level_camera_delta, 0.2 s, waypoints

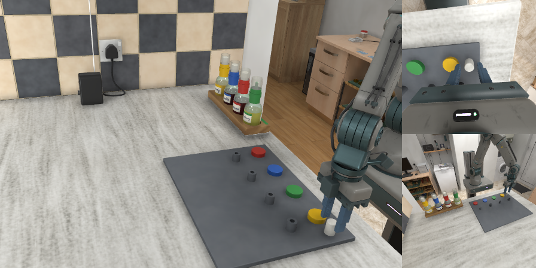R 324 553 664, -1 100 0, 34 1 -94, 39. Camera 603, 3 47 88, 100 -6 0

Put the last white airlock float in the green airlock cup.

R500500500500500500461
